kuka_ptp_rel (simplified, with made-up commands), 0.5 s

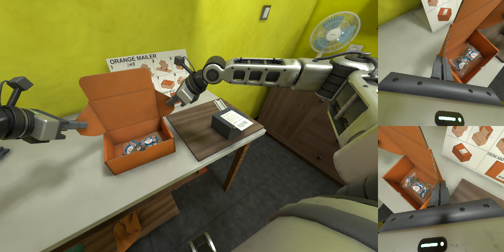R joints 94 59 -96 107 87 -39 0, 541 -159 174, 54 52 -67, 74 -67 8, 2. L joints 117 50 -125 109 87 -24 14, 537 132 175, 55 -51 -67, -73 -68 -7, 2. Torso joints 346. Base. Head -26 42. Camera 115 -37 445, 67 -32 -67, -43 -90 0

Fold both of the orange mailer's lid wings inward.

R: PTP_REL {A1 -2.24, A2 -2.57, A3 0.69, A4 12.28, A5 -35.53, A6 -10.89, A7 47.37}
R: GRIP(0.4)
L: PTP_REL {A1 -7.66, A2 -2.27, A3 9.11, A4 10.68, A5 -38.74, A6 -20.25, A7 50.40}
L: GRIP(0.0)
